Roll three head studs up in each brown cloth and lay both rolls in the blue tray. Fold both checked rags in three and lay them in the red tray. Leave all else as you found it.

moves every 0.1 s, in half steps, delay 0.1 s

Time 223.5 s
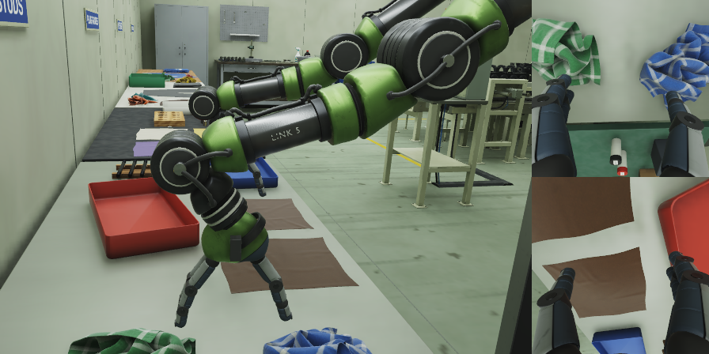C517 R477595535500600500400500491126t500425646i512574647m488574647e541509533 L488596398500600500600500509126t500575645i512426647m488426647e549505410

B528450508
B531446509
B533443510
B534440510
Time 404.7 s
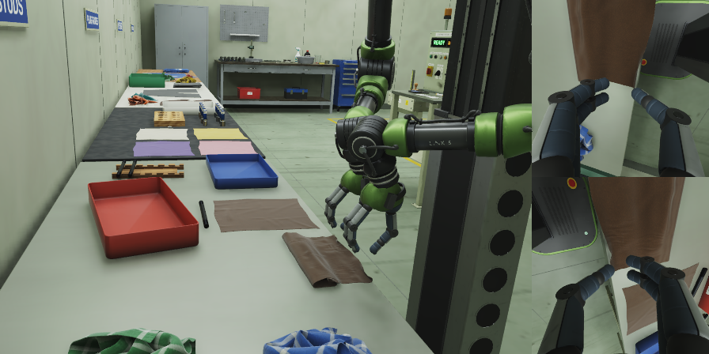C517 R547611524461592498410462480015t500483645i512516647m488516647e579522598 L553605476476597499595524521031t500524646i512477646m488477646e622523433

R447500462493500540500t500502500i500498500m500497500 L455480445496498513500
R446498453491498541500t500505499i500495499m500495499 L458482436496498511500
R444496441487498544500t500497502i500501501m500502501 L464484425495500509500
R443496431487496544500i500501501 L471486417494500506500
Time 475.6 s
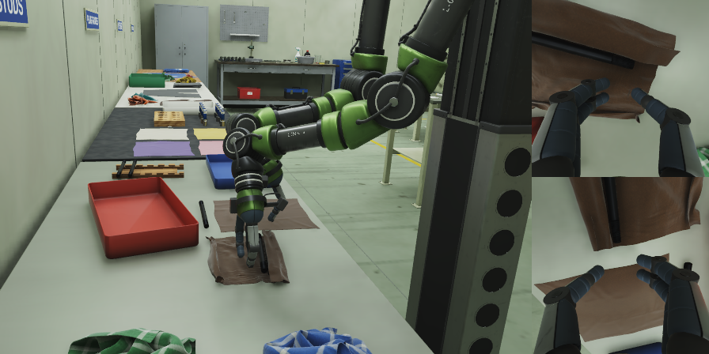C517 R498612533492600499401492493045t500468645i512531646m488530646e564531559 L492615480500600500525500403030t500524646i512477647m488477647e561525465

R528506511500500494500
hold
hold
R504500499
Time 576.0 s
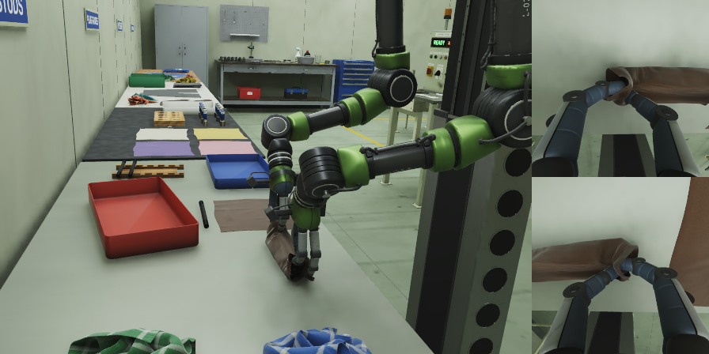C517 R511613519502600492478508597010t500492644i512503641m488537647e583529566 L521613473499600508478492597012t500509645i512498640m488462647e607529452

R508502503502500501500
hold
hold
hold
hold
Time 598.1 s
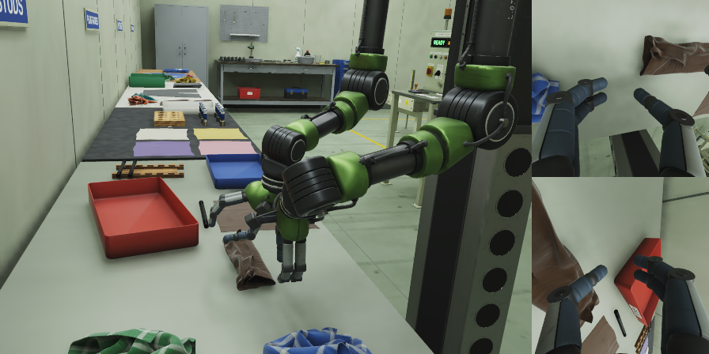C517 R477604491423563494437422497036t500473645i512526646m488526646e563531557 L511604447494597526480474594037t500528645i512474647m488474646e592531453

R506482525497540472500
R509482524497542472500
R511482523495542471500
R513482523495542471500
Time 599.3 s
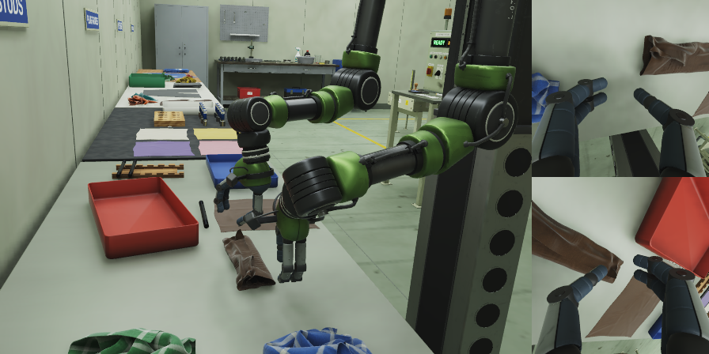C517 R483599501464591522424458550036t500473645i512526646m488526646e556530552 L511604447494597526480474594037t500528645i512474647m488474646e592531453

R511506518489530484500
R508508520486530485500
R508508520486532485500 L496500507498500499500
R508510521485532487500 L489502515494500500500
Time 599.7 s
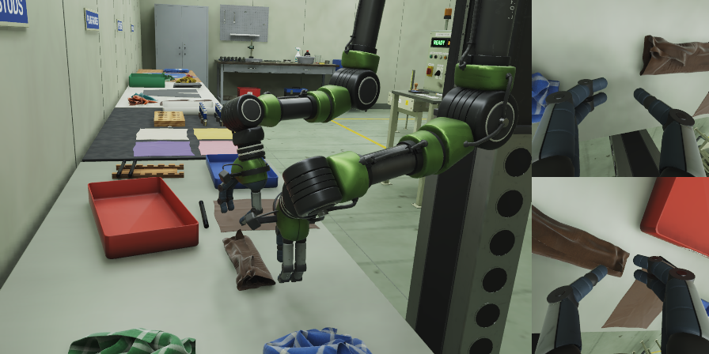C517 R484600504474594522429466562036t500473645i512526646m488526646e555530553 L511603447494597526480474594037t500528645i512474647m488474646e592531453

R508510521485532487500 L476502528488500498500
R508512521485534489500 L468504538484500497500
R505512523483536488500 L462504544482500496500
R505514523483536488500 L462506546482500496500
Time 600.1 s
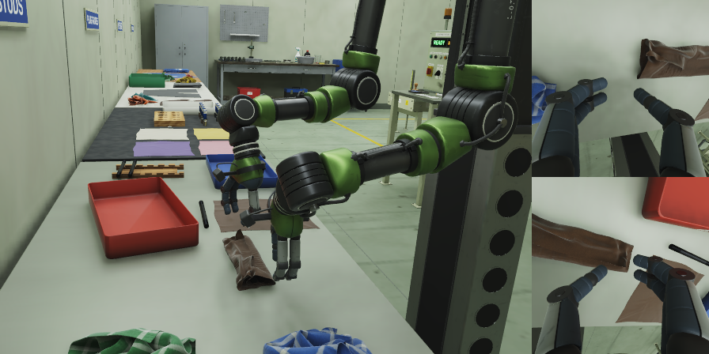C517 R485601507485597518439477576036t500473645i512526646m488526646e556530554 L508604450495598521479479596037t500528645i512474647m488474646e592531453

R503514524482538490500 L460506546482498496500
R503516524482538490500 L460506546482498496500
R501518523482540492500 L458506545482498498500
R501518523481542494500 L460506546482500498500
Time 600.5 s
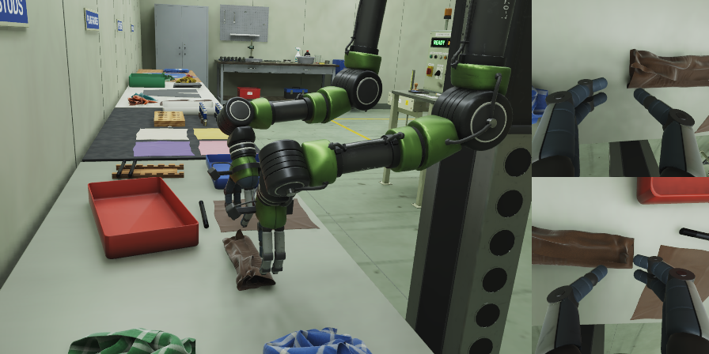C517 R486604510494599510455488588036t500473645i512526646m488526646e558531556 L501605457498599511479489597037t500528645i512474647m488474646e588531452

R499516521483538494500 L466504539484500499500
R501514517487532496500 L472504533488500498500
hold
R500504506 L492500512496500499500
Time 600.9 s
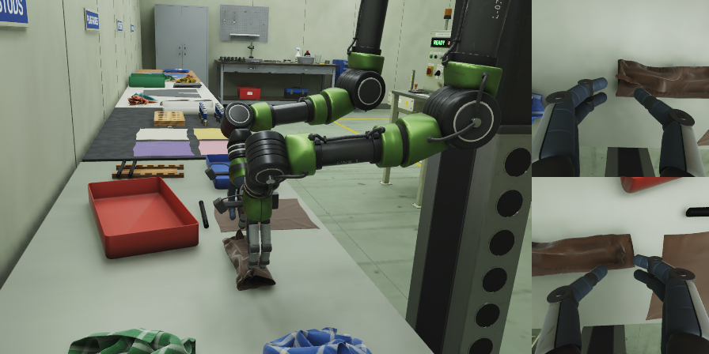C517 R486607513499600502474498596036t500473645i512526646m488526646e561531558 L496606463499600502478498598037t500528645i512474647m488474646e584531452

R501500503497504501500 L499500504
hold
hold
hold
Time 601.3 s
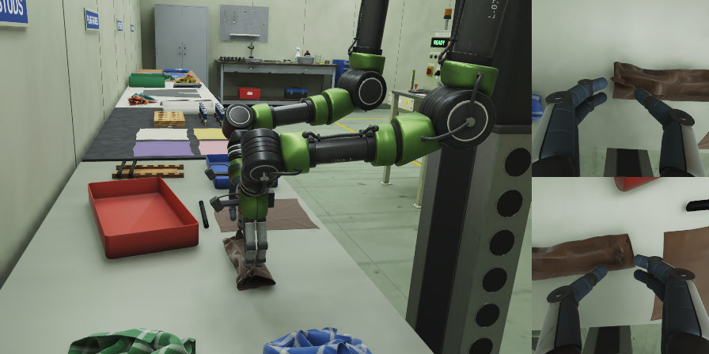C517 R485607514499600500478500598036t500473645i512526646m488526646e562531558 L494607464500600500478500598037t500528645i512474647m488474646e582531452

R502506501 L502504501
R502512501 L503512499
R501520498501500498500 L503522499
R501526498 L503530497
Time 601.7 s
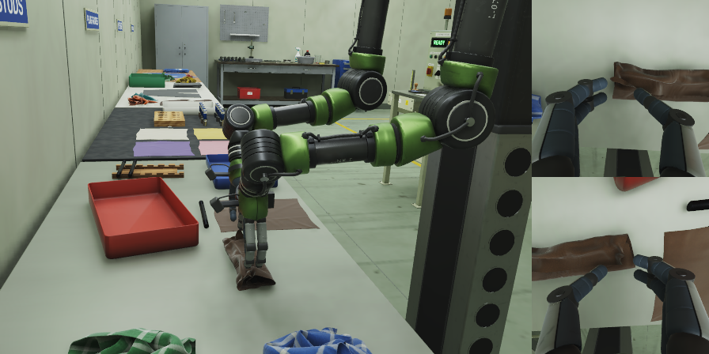C517 R485608514499600500478500598036t500473645i512526646m488526646e561531558 L494608464500600500478500598037t500528645i512474647m488474646e582531452

R501530498 L501534496
R501534498 L501536496
R501530498 L501530498
R503524499 L503524499
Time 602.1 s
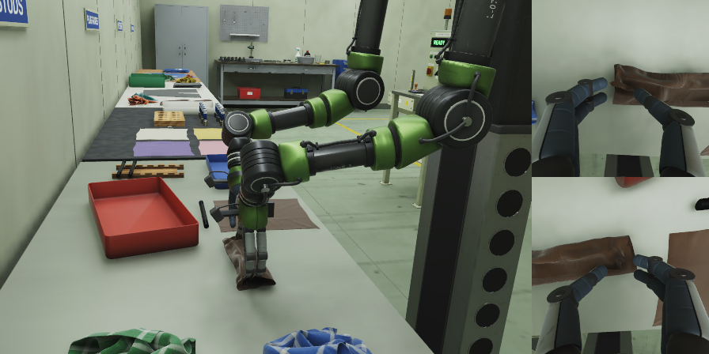C517 R485613513500600500478500598036t500473645i512526646m488526646e559531557 L494613464500600500478500598037t500528645i512474647m488474646e580530451

L503516499
hold
L502502501
hold
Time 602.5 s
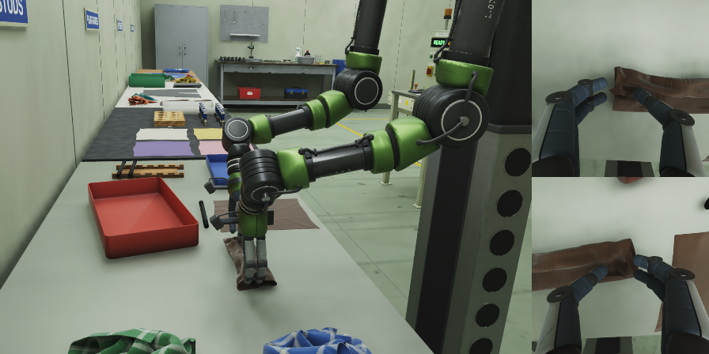C517 R485616513500600500478500598036t500473645i512526646m488526646e559531557 L494616464500600500478500598037t500528645i512474647m488474646e579530451

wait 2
Rt500504500i500496500m500497500 Lt500497500i500504500m500504500
Rt500505500i500495500m500496500 Lt500496500i500505500m500505500
Rm500496500 Lt500496500i500505500
Rt500505500i500495500m500496500 Lt500496500i500505500m500505500
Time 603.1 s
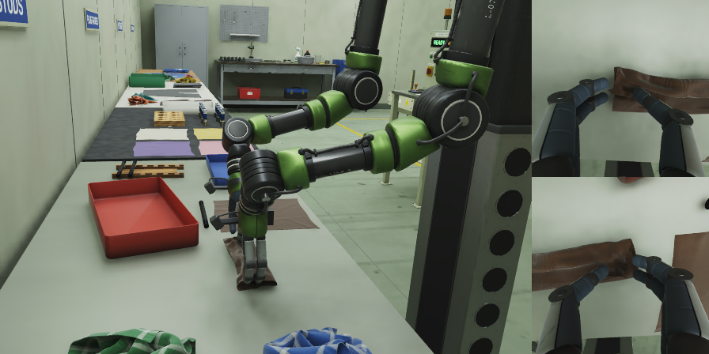C517 R485616513500600500478500598031t500476645i512523646m488524646e559531557 L494616464500600500478500598032t500525645i512477647m488477646e579530451

Rt500505500i500495500m500496500 Lt500496500i500505500m500505500
Rt500505500i500495500m500496500 Lt500496500i500505500
Rt500505500i500495500m500496500 Lt500496500i500505500m500505500
Rt500505500i500495500m500496500 Lt500496500i500505500m500505500
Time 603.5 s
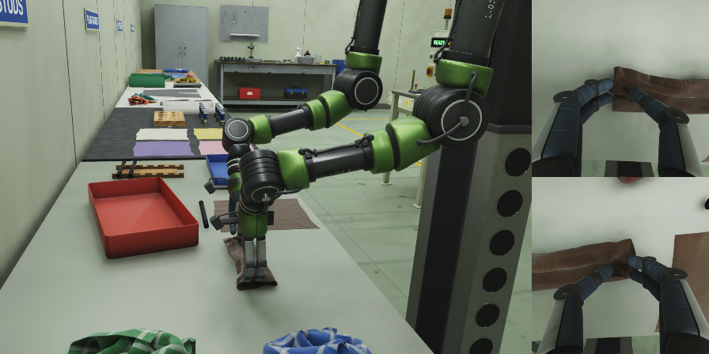C517 R485616513500600500478500598020t500481645i512518646m488520646e559531557 L494616464500600500478500598021t500521645i512482647m488482646e579530451

Rt500505500i500495500m500496500 Lt500496500i500505500m500505500
Rt500505500i500495500m500496500 Lt500496500i500505500m500505500
Rt500505500i500495500m500496500 Lt500496500i500505500m500505500
Rt500505500i500495500m500496500 Lt500496500i500505500m500505500
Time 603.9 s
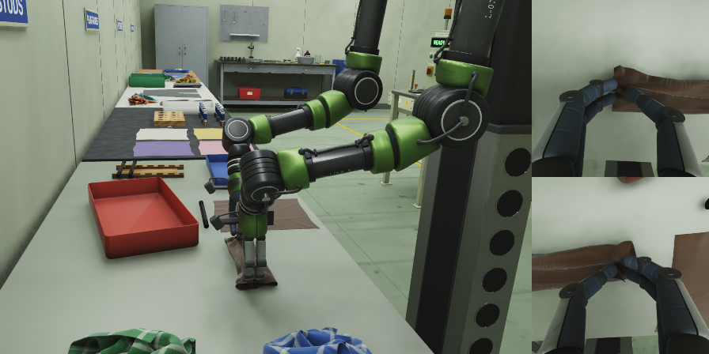C517 R485616513500600500478500598007t500488645i512511647m488514646e559531557 L494616464500600500478500598010t500515645i512489647m488488647e579530451

Rt500505500i500495500m500496500 Lt500496500i500505500m500505500
Rt500505500i500495500m500496500 Lt500496500i500505500m500505500
Rt500505500i500495500m500496500 Lt500496500i500505500m500505500
Rt500505500i500495500m500496500 Lt500496500i500505500m500505500
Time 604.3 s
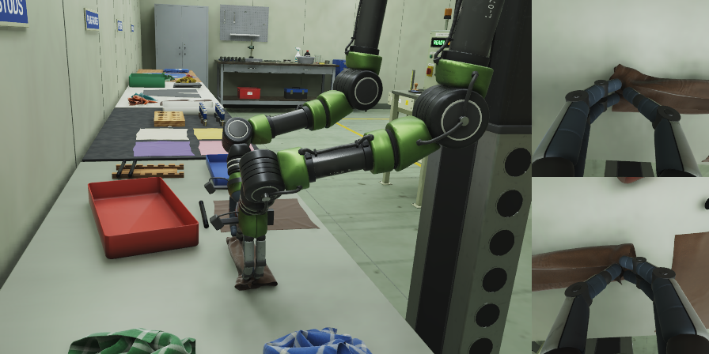C517 R485616513500600500478500598000t500494645i512506647m488510646e559531557 L494616464500600500478500598000t500511645i512494647m488494647e579530451

Rt500504500i500495500m500496500 Lt500496500i500505500m500505500
Rm500496500 Lt500496500m500504500
Rm500495500 Lt500495500
Rm500495500 Lt500495500
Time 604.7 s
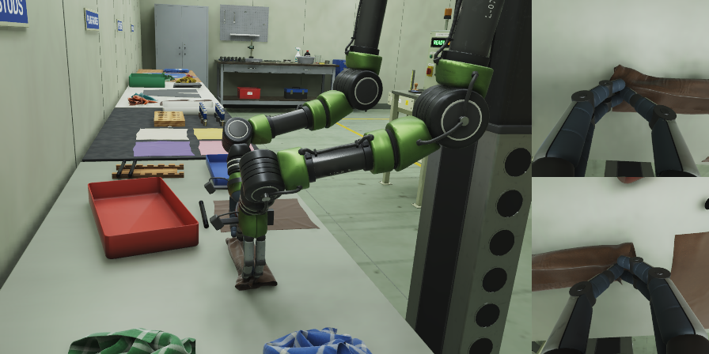C517 R485616513500600500478500598000t500496646i512504648m488507647e559531557 L494616464500600500478500598000t500508646i512498647m488498647e579530451

Rm500494500
Rt500511495i500490496m500493497 Lt500493497i500507497m500507497
Rt500519490i500484492m500487493 Lt500485492i500513494m500513494
Rt500525485i500479489m500483490 Lt500479487i500518490m500518490
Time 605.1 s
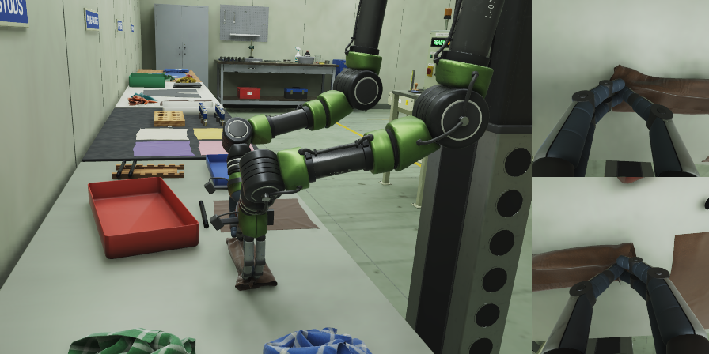C517 R485616513500600500478500598000t500496647i512503648m488504648e559531557 L494616464500600500478500598000t500506647i512498648m488498648e579530451

Lt500478486i500518489m500519489
Rt500521486i500481489
Lt500481488
Lt500481489i500516491m500517491
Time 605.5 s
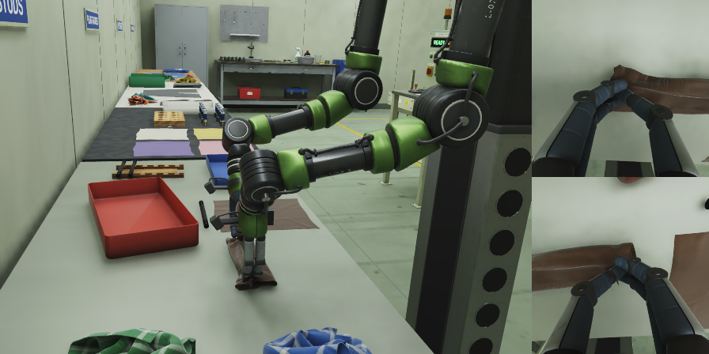C517 R485616513500600500478500598000t500500644i512501647m488502646e559531557 L494616464500600500478500598000t500502644i512501646m488500646e579530451

hold
Rt500520488i500482490
Lt500503501i500495500m500496500
Lm500495500
Lt500495498i500506498m500506498
Lt500487494i500514495m500513495
Lt500480489i500519491m500519491
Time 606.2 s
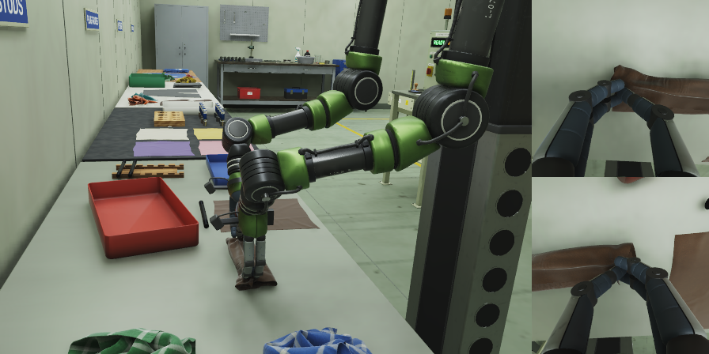C517 R485616513500600500478500598000t500500645i512501647m488502646e559531557 L494616464500600500478500598000t500504644i512497646m488497647e579530451

Lt500480488i500518490m500518490
hold
Lt500504501i500495500m500495500
hold
Lt500504501m500495500
